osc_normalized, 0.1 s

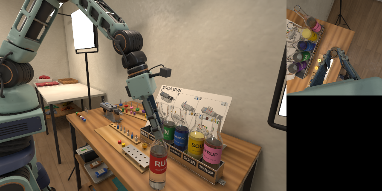R 366 -451 208, 21 -28 -94, -80 -60 0, 27. Base. Camera 64 -734 422, 63 74 -24, 77 -64 1

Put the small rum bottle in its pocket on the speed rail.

[-0.001, 0.000, 0.081, 0.000, 0.000, 0.000, 1.00, 0.000, 0.000, 0.000]
